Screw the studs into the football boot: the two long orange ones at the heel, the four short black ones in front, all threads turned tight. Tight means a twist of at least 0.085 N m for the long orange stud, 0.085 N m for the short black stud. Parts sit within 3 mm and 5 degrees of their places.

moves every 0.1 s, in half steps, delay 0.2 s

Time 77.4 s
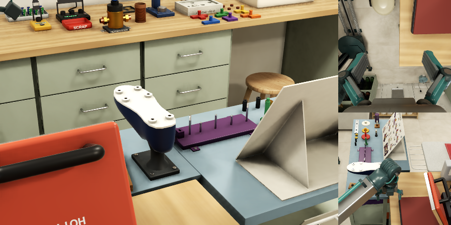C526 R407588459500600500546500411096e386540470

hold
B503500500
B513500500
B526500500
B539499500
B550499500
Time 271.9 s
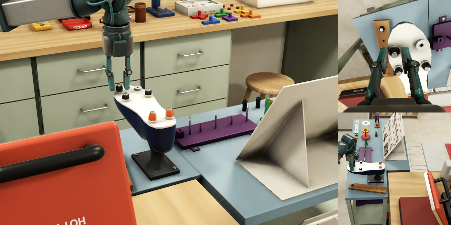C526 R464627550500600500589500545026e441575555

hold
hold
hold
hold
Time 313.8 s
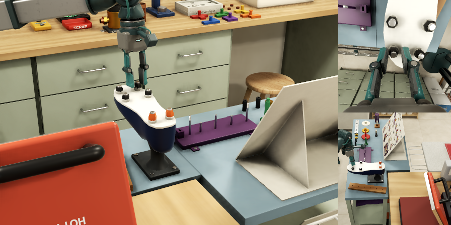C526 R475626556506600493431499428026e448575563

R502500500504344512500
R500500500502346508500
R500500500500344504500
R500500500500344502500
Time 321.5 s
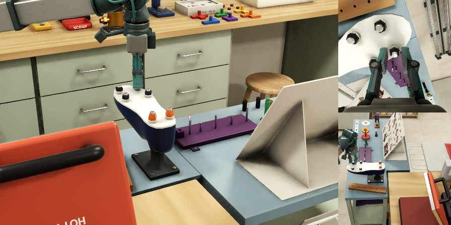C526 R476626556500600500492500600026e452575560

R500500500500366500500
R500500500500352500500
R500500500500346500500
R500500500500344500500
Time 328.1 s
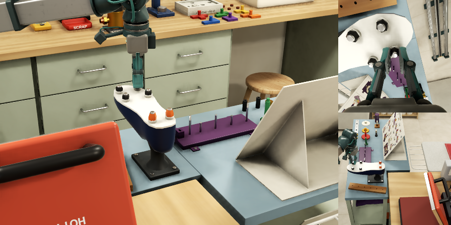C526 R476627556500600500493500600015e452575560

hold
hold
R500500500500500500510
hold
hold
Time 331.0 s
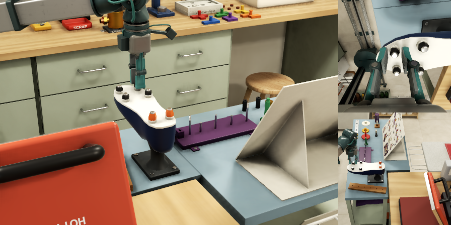C526 R476627556500600500558500419026e452575560

R500500500500344500500
R500500500500344500500
R500500500500344500500
R500500500500370500500
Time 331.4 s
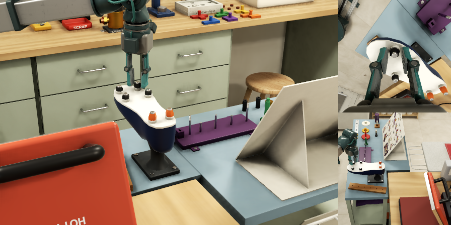C526 R476627556499600500599501488026e452575560

R500500500500414500500
R500500500500456500500
hold
hold
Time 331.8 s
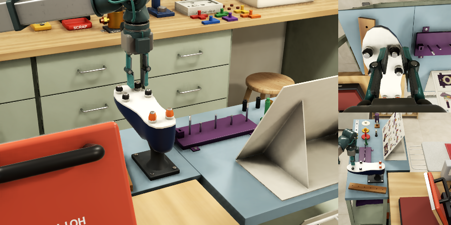C526 R476627556499600500586501551026e452575560

hold
hold
R500500500500500500474
hold
hold
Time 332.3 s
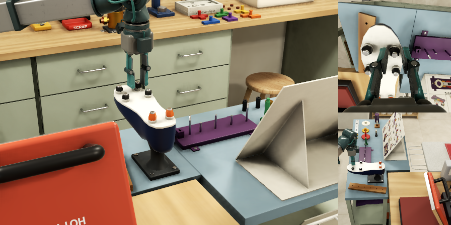C526 R476627556499600500584501554026e452575560

hold
hold
hold
R500500500500516500500
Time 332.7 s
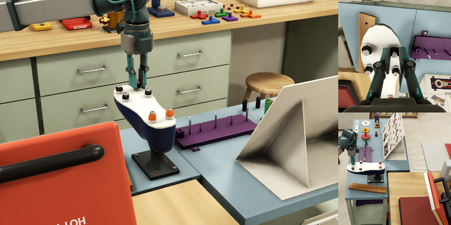C526 R476627556499600500584501554016e452575560

R500500500500542498500
R500500500500576498500
R500500500500610498500
R500500500500634500500
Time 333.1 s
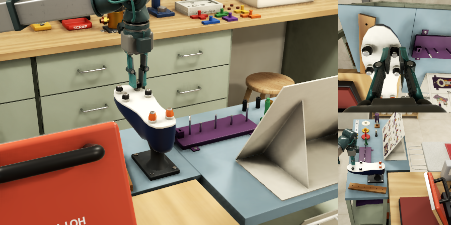C526 R476627555500600500589500545015e452575560

R500500500500648500500
R500500500500654500500
R500500500500656500500
R500500500500656500500
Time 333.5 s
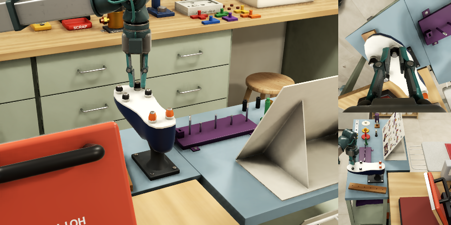C526 R476627555500600500597500477015e452575560

R500500500500656500500
R500500500500654500500
R500500500500656500500
R500500500500656500500
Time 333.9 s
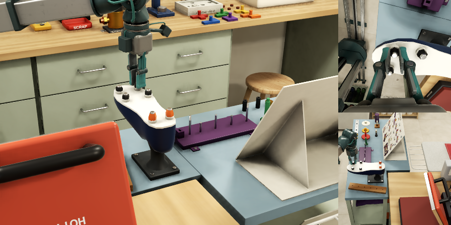C526 R476627556500600500549500413015e452575560

R500500500500656500500
R500500500500656500500
R500500500500656500500
R500500500500656500500
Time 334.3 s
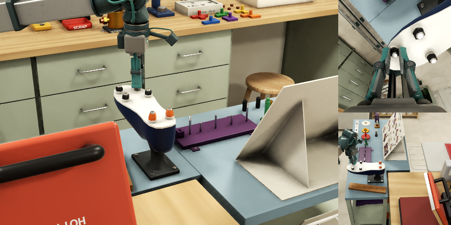C526 R476627556500600500469500405015e452575560

R500500500500656500500
R500500500500656500500
R500500500500656500500
R500500500500656500500
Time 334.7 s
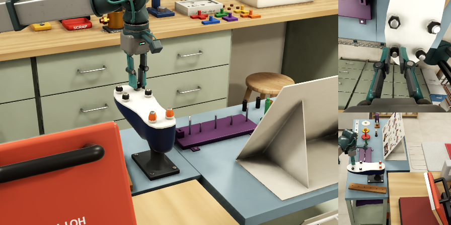C526 R476627556500600500409500459015e452575560

R500500500500656500500
R500500500500656500500
R500500500500656500500
R500500500500656500500
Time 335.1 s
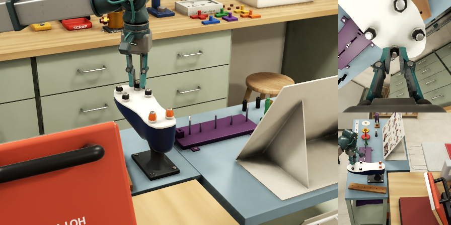C526 R476627556500600500408500540015e452575560

R500500500500656500500
R500500500500630500500
R500500500500586500500
hold
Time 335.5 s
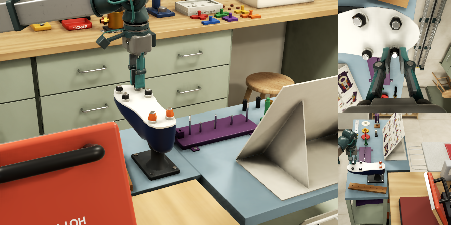C526 R476627556500600500468500595015e452575560

hold
hold
R500500500500502500500
hold
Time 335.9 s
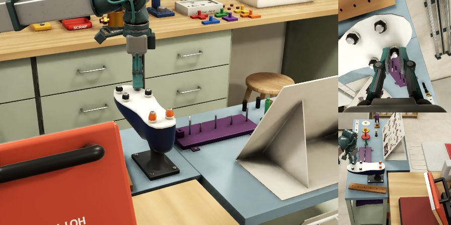C526 R476627556500600500495500600015e452575560

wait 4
R500502500
hold
hold
R500502500500500500510
hold
hold
hold
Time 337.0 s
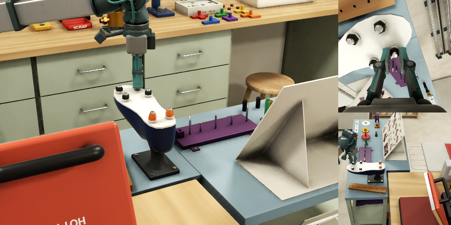C526 R476627556500600500495500600016e452575560

hold
hold
R500500500500486500500
R500500500500460500500
R500500500500424500500
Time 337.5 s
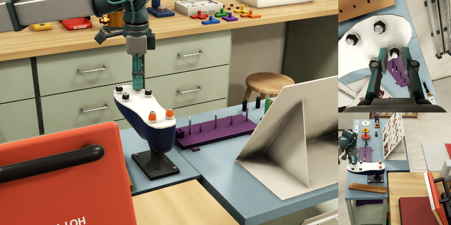C526 R476627556500600500495500600026e452575560

R500500500500390500500
R500500500500364500500
R500500500500352500500
R500500500500346500500
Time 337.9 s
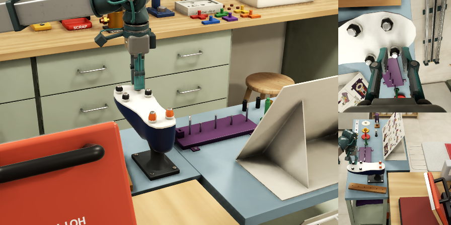C526 R476627556500600500457500590026e452575560

R500500500500346500500
R500500500500344500500
R500500500500344500500
R500500500500344500500
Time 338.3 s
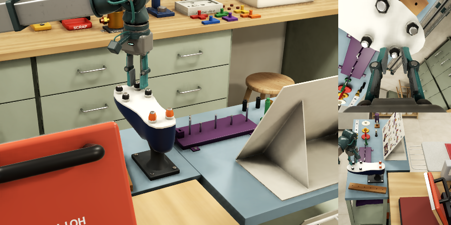C526 R476627556500600500405500530026e452575560

R500500500500344500500
R500500500500344500500
R500500500500344500500
R500500500500344500500
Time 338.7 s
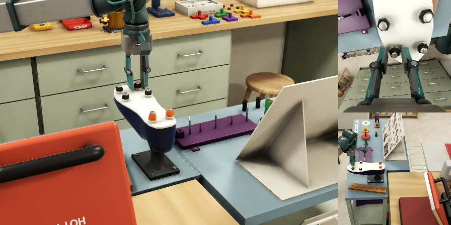C526 R476627556500600500413500450026e452575560

R500500500500344500500
R500500500498344500500
R500500500498344500500
R500500500500344500500
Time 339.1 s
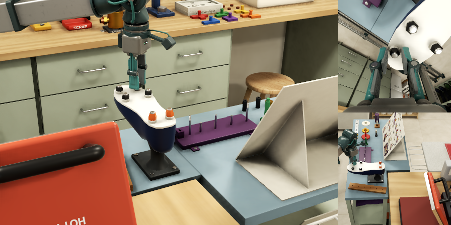C526 R476627556500600500479500402026e452575560

R500500500500344500500
R500500500500346500500
R500500500500346500500
R500500500500344500500
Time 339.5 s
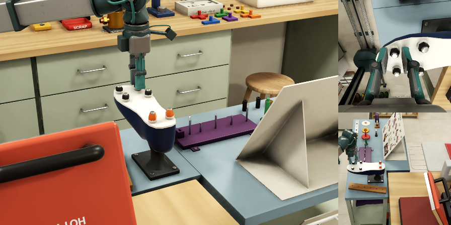C526 R476627556500600500558500419026e452575560

R500500500500344500500
R500500500500344500500
R500500500500344500500
R500500500500370500500
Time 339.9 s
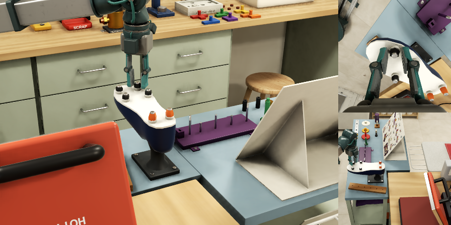C526 R476627556500600500599500488026e452575560

R500500500500414500500
R500500500500456500500
hold
hold
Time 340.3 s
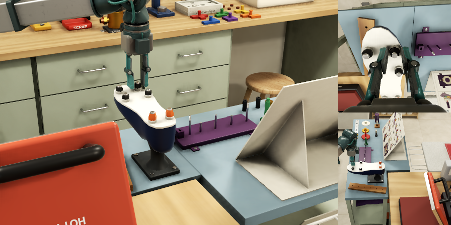C526 R476627556500600500586500551026e452575560

hold
hold
R500500500500500500474
hold
hold
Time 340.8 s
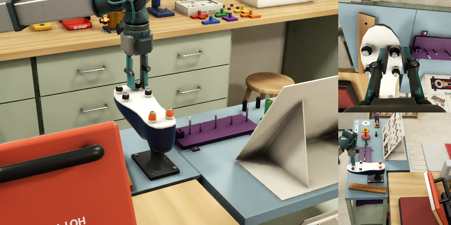C526 R476627556500600500584500554026e452575560

hold
hold
hold
R500500500500516500500
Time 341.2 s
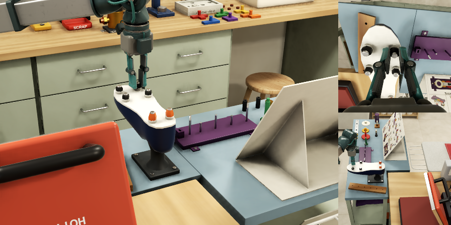C526 R476627556500600500584500554016e452575560

R500500500500542500500
R500500500500576500500
R500500500500610500500
R500500500500634500500
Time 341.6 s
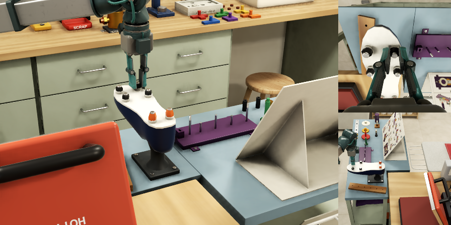C526 R476627556500600500592500540015e452575560

R500500500500648500500
R500500500500652500500
R500500500500654500500
R500500500500654500500
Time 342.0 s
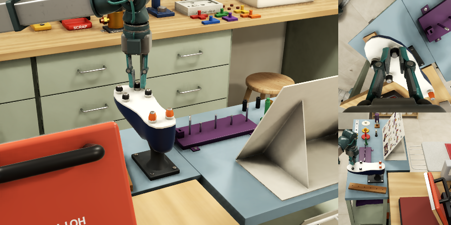C526 R476627556500600500595500468015e452575560

R500500500500654500500
R500500500500654500500
R500500500500654500500
R500500500500656500500
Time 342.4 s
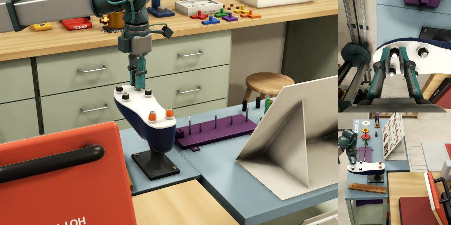C526 R476627556500600500541500409015e452575560

R500500500500656500500
R500500500500656500500
R500500500500654500500
R500500500500654500500
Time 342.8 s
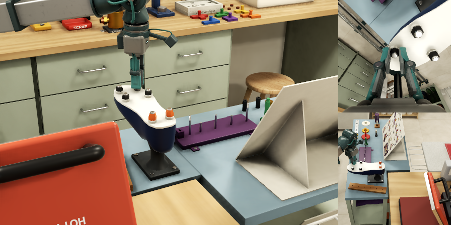C526 R476627556500600500460500408015e452575560

R500500500500654500500
R500500500500656500500
R500500500500656500500
R500500500500646500500
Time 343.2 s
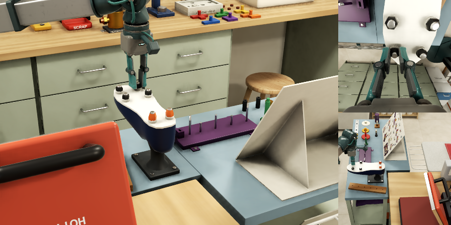C526 R476627556500600500406500467015e452575560

R500500500500630500500
R500500500500606500500
R500500500500584500500
R500500500500562500500
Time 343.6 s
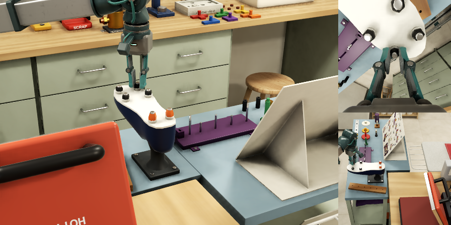C526 R476627556500600500408500538015e452575560

R500500500500544500500
R500500500500528500500
hold
hold
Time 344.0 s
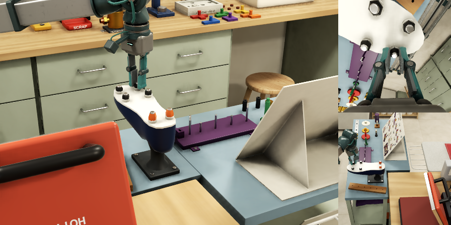C526 R476627556500600500422500563015e452575560

hold
hold
R500500500500502500530
hold
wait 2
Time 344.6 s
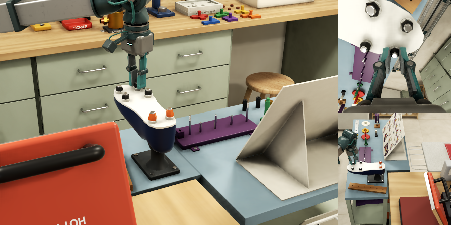C526 R476627556500600500424500565015e452575560

hold
hold
hold
hold
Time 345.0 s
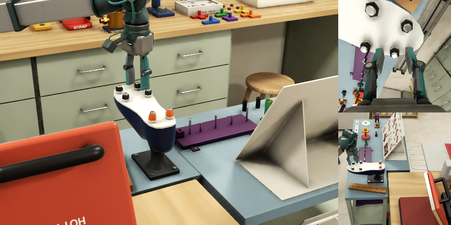C526 R476627556500600500424500565046e452575560

R500498500
R500490500
R500478500
R500454500
R500432498500502500500
R504414486500512500500
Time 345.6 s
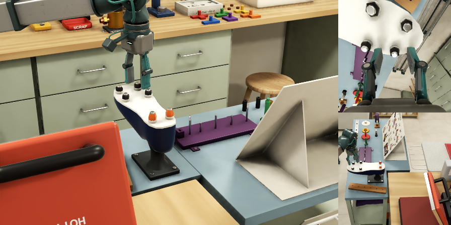C526 R476626556500600500424500565046e452573560

R511404470500522500500
R520400449500532500500
R528406429500536500500
R533420419500538500500
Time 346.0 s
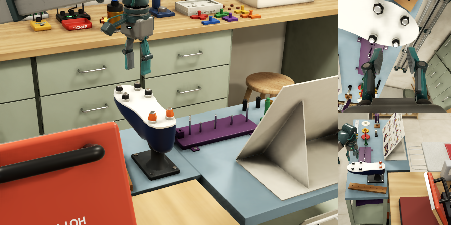C526 R477613553500600500429500570046e454561557

R533438421500538500500
R526458437500534500500
R518472455500528500500
R511486474498518500500
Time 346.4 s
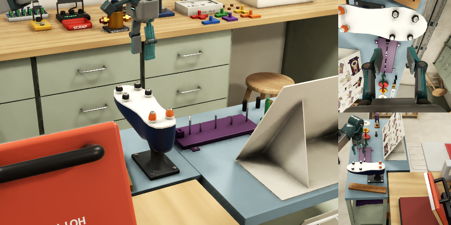C526 R481600541500600500444500583046e459550546

R504494486498510500500
hold
R500500498500502500500
hold
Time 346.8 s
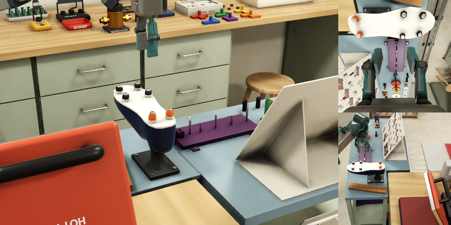C526 R483598537500600500453500588046e460549543

hold
hold
hold
hold
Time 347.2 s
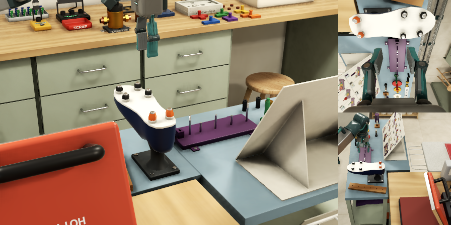C526 R483598537500600500453500588046e460549543

hold
hold
hold
hold
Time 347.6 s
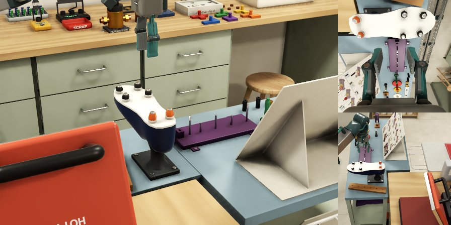C526 R483598537500600500453500588046e460549543

done
